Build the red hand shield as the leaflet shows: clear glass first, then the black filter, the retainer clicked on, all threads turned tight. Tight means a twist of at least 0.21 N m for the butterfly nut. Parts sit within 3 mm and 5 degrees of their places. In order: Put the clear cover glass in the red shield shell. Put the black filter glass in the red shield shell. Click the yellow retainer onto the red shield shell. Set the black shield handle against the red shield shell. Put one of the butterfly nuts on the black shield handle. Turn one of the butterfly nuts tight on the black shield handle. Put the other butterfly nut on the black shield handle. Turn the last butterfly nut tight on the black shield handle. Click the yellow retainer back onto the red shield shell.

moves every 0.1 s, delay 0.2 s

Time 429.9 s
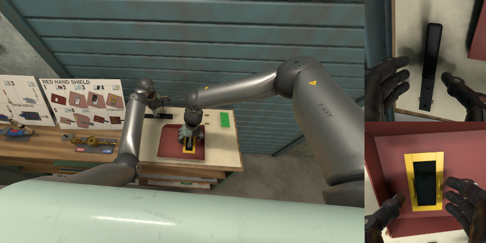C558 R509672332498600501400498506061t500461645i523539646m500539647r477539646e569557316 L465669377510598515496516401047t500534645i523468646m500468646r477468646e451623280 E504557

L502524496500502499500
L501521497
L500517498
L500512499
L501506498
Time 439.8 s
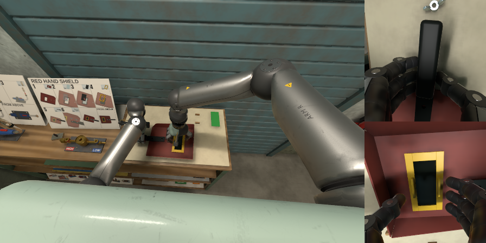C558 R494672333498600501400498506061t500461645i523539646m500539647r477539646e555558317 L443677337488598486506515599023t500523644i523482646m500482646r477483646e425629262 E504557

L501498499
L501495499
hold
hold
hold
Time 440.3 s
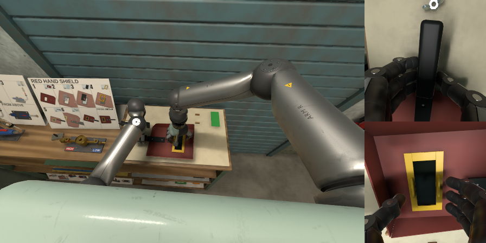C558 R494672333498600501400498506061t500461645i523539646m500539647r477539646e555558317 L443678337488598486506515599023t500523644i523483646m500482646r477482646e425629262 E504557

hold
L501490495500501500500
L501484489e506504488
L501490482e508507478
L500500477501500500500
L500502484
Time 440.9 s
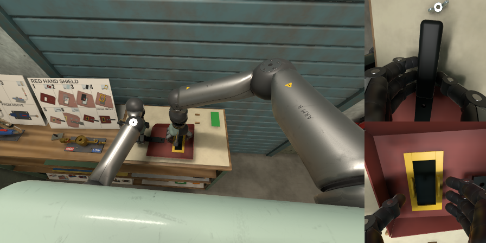C558 R494672333498600501400498506061t500461645i523539646m500539647r477539646e556558317 L443674334488598486507515599023t500523644i523482646m500482646r477482646e425630259 E504557

hold
hold
hold
L500498510
L500498520e502495524
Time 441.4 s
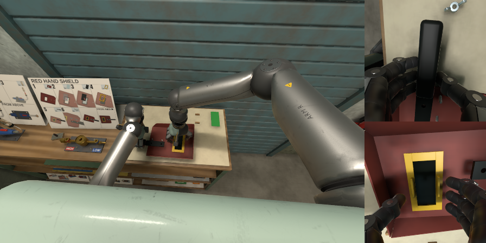C558 R494672334498600501400498506061t500461645i523539646m500539647r477539646e556558317 L443675330488598487507514599023t500523644i523482646m500482646r477482646e425631253 E504557

L501502519
L501506511
L501504504
L501500500501499500500
hold
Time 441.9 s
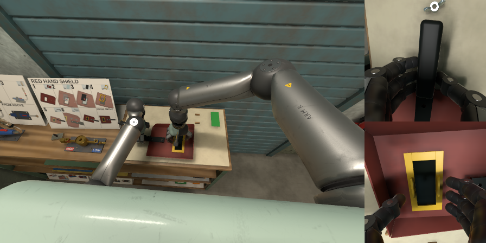C558 R494672333498600501400498506061t500461645i523539646m500539647r477539646e555558317 L443677337488598486507515599023t500523644i523483646m500482646r477482646e426630260 E504557

hold
hold
L500500499
hold
L500501498
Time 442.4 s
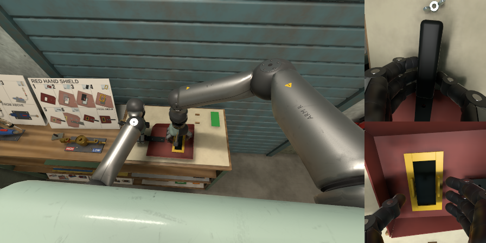C558 R494672333498600501400498506061t500461645i523539646m500539647r477539646e555558317 L443677337488598487506514599023t500523644i523483646m500482646r477482646e426630260 E504557

L501502498
L501503499e497499504
L501503499
L500503499i500510497
L501503499
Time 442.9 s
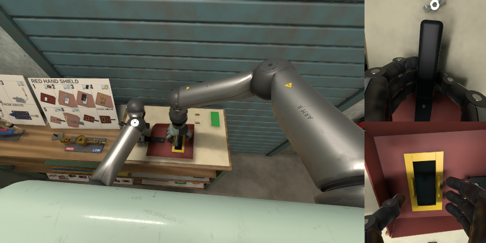C558 R494672333498600501400498506061t500461645i523539646m500539647r477539646e555558317 L443679337488598487506514599023t500523644i523483646m500482646r477482646e426630260 E504557

L501503499
L501503499
L501503499
L500502499
hold
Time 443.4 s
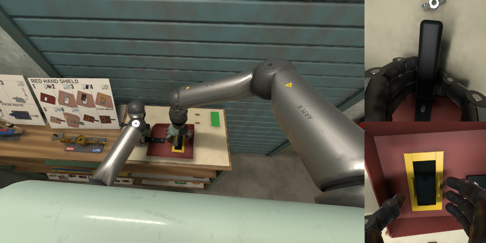C558 R494672333498600501400498506061t500461645i523539646m500539647r477539646e555558317 L443681337488598487506514599023t500523644i523482646m500482646r477482646e426630260 E504557

L501499499
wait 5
Lt500486496i500507498m500507498r500507498
Lt500496499i500502500m500502500r500502500
Lt500501500i500499500m500499500r500499500
hold
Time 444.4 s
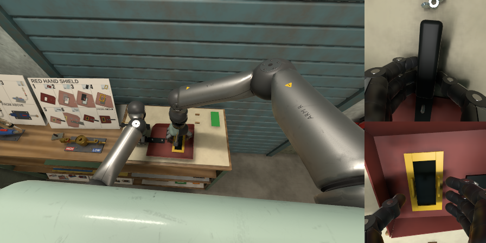C558 R494672333498600501400498506061t500461645i523539646m500539647r477539646e555558317 L443681337488598487506514599023t500523644i523482646m500482646r477482646e426630260 E504557

Lt500501500m500499500r500499500
Li500499500
Lt500503500i500497500m500497500r500497500
hold
Lt500504500
hold
L500499499t500504500
L500498499t500508500i500494500m500494500r500493500
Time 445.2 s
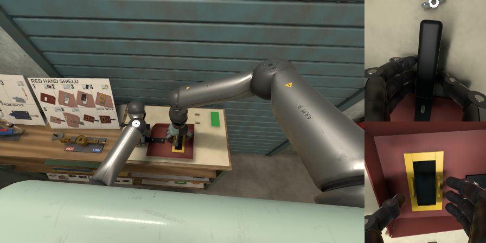C558 R494672333498600501400498506061t500461645i523539646m500539647r477539646e555558317 L443681337488598487506514599031t500527644i523478646m500478646r477478647e426630260 E504557

L500496499t500512500i500490500m500490500r500490500
L501491499t500508500r500491500
L501486498t500503500i500494500m500494500r500494500
L501481498t500499500
L501480499e501500502
L501487500e505501500
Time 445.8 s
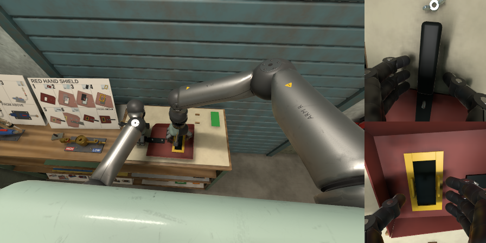C558 R494672333498600501400498506061t500461645i523539646m500539647r477539646e555558317 L443678337488598487506514599050t500536644i523468646m500468646r477468647e425630260 E504557

Le504500501
hold
hold
Li500499500m500499500r500499500
Lt500507503i500490502m500493502r500487502
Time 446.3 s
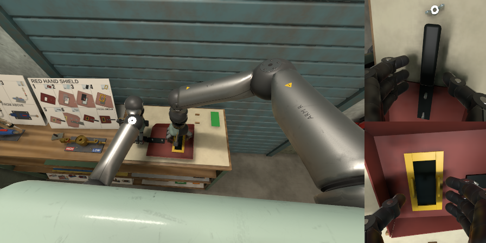C558 R494672333498600501400498506061t500461645i523539646m500539647r477539646e555558317 L443673337488598487506514599050t500535645i523467646m500467646r477467647e425630260 E504557

Lt500521504i500465501m500479503r500469502
Lt500530503i500446492m500469502r500443489
Lt500533498i500450486m500468498r500446482
Lt500522497i500463482m500478497r500467485
Lt500513497i500482489m500488497r500483488
Lt500508498i500490492r500492494
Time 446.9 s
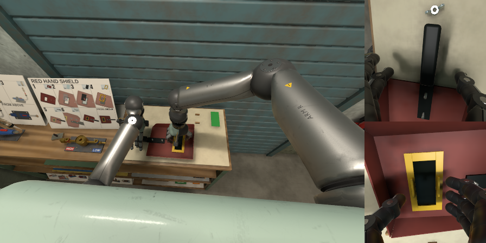C558 R494672333498600501400498506061t500461645i523539646m500539647r477539646e555558317 L443673337488598487506514599106t500561649i523418643m500438649r477415641e425630260 E504557

Lt500505498
L501498500501502500500t500500499m500502500
L501495504502506498500t500494500m500506500
L501493507503510496500t500491500m500509500
L501492509504512494500t500490500m500510500
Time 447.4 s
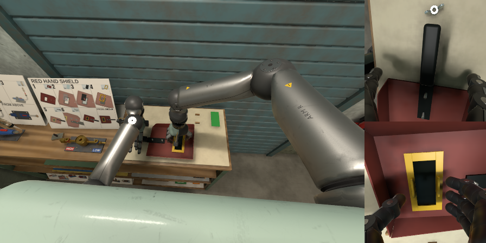C558 R494672333498600501400498506061t500461645i523539646m500539647r477539646e555558317 L443673337488599487507513599126t500575645i523401633m500427647r477397629e425630260 E504557

L501493511504512495500t500490499m500510499
L500494512504511496500t500492500m500510500
L499495514504511497500t500494500m500510500
L498495518503511498500t500494500m500511500
L499495522501510500500t500494499m500511500
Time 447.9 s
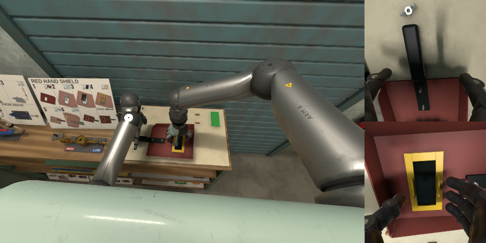C558 R494672333498600501400498506061t500461645i523539646m500539647r477539646e555558317 L443670343495600495528506596101t500561645i523402633m500442647r477398629e430631260 E504557

L498496524501510501500t500493499m500512500
L497497525501510502500t500492499m500512500
L497497525501510502500t500492500m500512500
L497497524502510501500t500491500m500512500
L498498524502510501500t500491500m500511500
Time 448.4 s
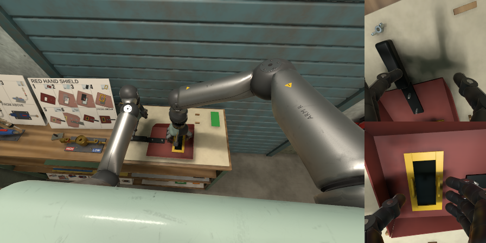C558 R494672333498600501400498506061t500461645i523539646m500539647r477539646e555558317 L441668356495600499546503589076t500552645i523402633m500459647r477398629e434629269 E504557

L498498524501510502500t500491500m500512500
L497499525501510502500t500491500m500512500
L497500524501510501500t500490500m500512500
L498501524501510501500t500489500m500505500
L498501524501509502500t500488500m500505500
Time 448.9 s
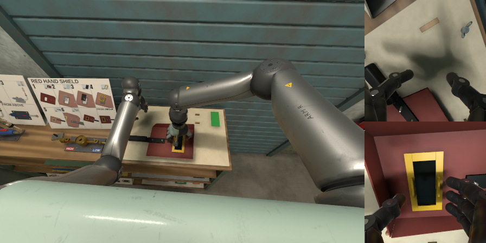C558 R494672333498600501400498506061t500461645i523539646m500539647r477539646e555558317 L439668370492600502562503578047t500541645i523402633m500476647r477398629e436624280 E504557

L498501523501509502500t500488500m500504500
L498502521501509502500t500488500
L499503518501508501500t500488500
L499503516501507501500t500495499i500496497m500509497r500501501
L499504514501504501500t500499500i500496496m500500499r500500499
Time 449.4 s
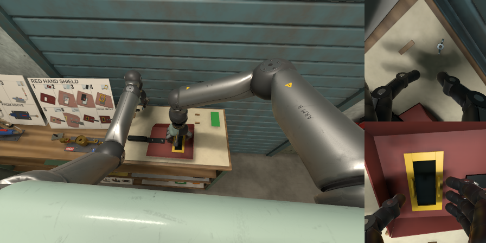C558 R494672333498600501400498506061t500461645i523539646m500539647r477539646e555558317 L438669383490599504575505566022t500525645i523402633m500485647r477398629e437617290 E504557

L500505511501502501500t500498500i500496496m500498500
L500506507t500496499i500498498m500502499r500500499
L500507502t500489496i500504503m500514494r500501501
Lt500498500i500499499m500498501r500496497
L501500499t500497499i500500501m500502500r500496497
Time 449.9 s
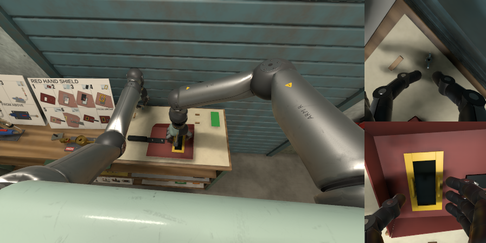C558 R494672333498600501400498506061t500461645i523539646m500539647r477539646e555558316 L437673390489599505579506560014t500519645i523398630m500487646r477401632e438613297 E504557

Lt500503502i500497498m500491504r500496496
hold
L501501498
L503510498500502499500
L504519497500503499500m500499500
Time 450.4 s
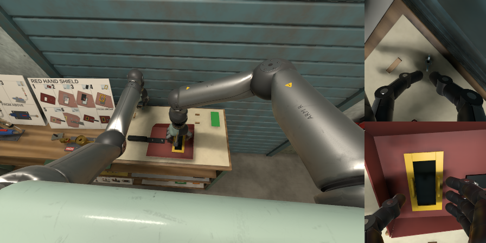C558 R494672333498600501400498506061t500461645i523539646m500539647r477539646e555558317 L437674391489599505579505561010t500515644i523398629m500488646r477399630e439612297 E504557

L503518497
L501513498
L501506498
L501501498500500500500
hold
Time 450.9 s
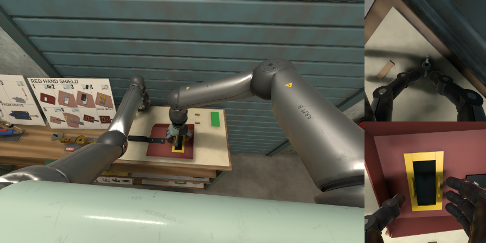C558 R494672333498600501400498506061t500461645i523539646m500539647r477539646e555558317 L438682390490599505581505558013t500516645i523397629m500486647r477398629e440612297 E504557

hold
L500501497
L499502497
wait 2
Lt500498501m500504500
Lt500496501m500505500
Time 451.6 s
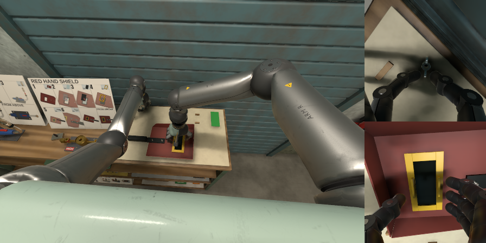C558 R494672333498600501400498506061t500461645i523539646m500539647r477539646e555558317 L438682390491599506581504558012t500516645i523397629m500486647r477398629e440612297 E504557

Lt500496500m500505500
L499503497t500495500m500506500
Lt500494500m500506500
hold
Lt500493499
Lt500495498m500505498r500500501
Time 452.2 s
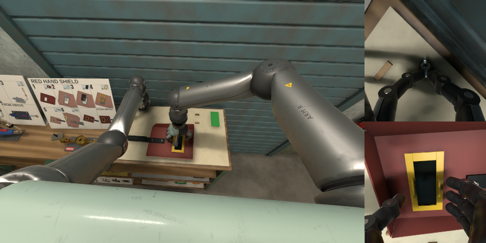C558 R494672333498600501400498506061t500461645i523539646m500539647r477539646e555558317 L438682391491599506581504558003t500513646i523397629m500493647r477398629e440612297 E504557

Lt500491496i500503502m500513494r500503503
Lt500487493i500506505m500519489r500506505
Lt500486493i500506505m500519489r500508507
Li500506505m500519490r500507506
Li500506505r500505504
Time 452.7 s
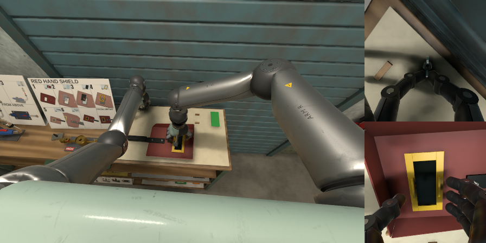C558 R494672333498600501400498506061t500461645i523539646m500539647r477539646e555558317 L438682391491599506581504558000t500511645i523401632m500496647r477401633e440612297 E504557

Li500507505r500504503e506496505
Li500507504r500503502e511495506
Le511494507
Li500505503e510492508
Li500507504r500501501e511490510
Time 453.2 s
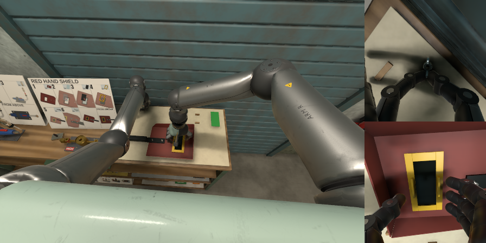C558 R494672333498600501400498506061t500461645i523539646m500539647r477539646e555558317 L438682391491599506581504558000t500511645i523410639m500496646r477410639e442612298 E504557

Le512489511
R500497499500495501500t500496500i500503500m500503500r500502500 L499498494499500502500e509492508
R501491499500485503500t500493500i500506500m500506500r500506500 L499490491
R502486499501477504500t500490500i500509500m500509500r500509500 L502484488499504501500i500502501r500499499
R504485498501474504500t500488500i500511500m500511500r500511500 L504485483498513500500
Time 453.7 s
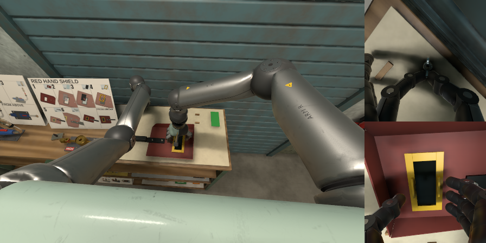C558 R494671333498600501400497503062t500460645i523539646m500539647r477539646e556558317 L438682390491599506581504558000t500511645i523419644m500496646r477412641e447609300 E504557

R508489497501474504500t500488500i500512500m500512500r500512500 L506491479497522499500
R512494498502474505500t500487500i500512500m500512500r500512500 L505494478497526499500
R512500499502474505500t500487500i500512500m500512500r500512500e515492500 L505496479497527499500
R510507499502474505500t500488500i500511500m500511500r500511500e511495499 L506497480498527499500
R507511498503474505500t500489500i500511500m500511500r500511500e509501499 L506497480498527499500
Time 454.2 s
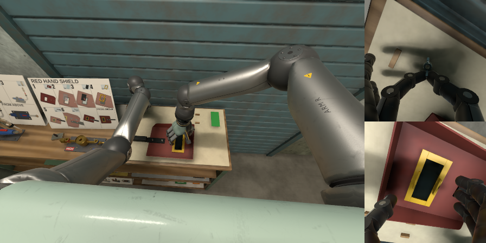C558 R497666333489599501410491458092t500445645i523555646m500555647r477555647e564550317 L440677381492600505594506533000t500511645i523420645m500496646r477415643e443617291 E504557

R505513498504474505500t500490501i500508501m500511500r500511500e510510499 L505497479498527498500
R503513498504475505500t500490500i500509500m500508500e511514498 L505496480498526498500
R503514499504475505500r500505500e513518497 L506497479498527499500
R503514499505474506500e512517497 L506497479499527499500
R501514499506474506500e509516497 L505498479499527498500
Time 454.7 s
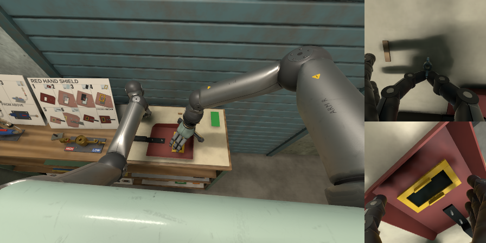C558 R500671332481598499441488420126t500428646i523571647m500573647r477572647e570552317 L443675371497600504598504483000t500511645i523420645m500496646r477415643e439624280 E504557

R501513499506475505500e507515497 L505497480499527498500
R501513498506476505500e506514497 L506497479499527499500
R501510499505481504500e506512497 L506497479500527499500
R501507499503490502500e505512497 L505497479500527498500
R500503499e502510498 L505497479500527498500
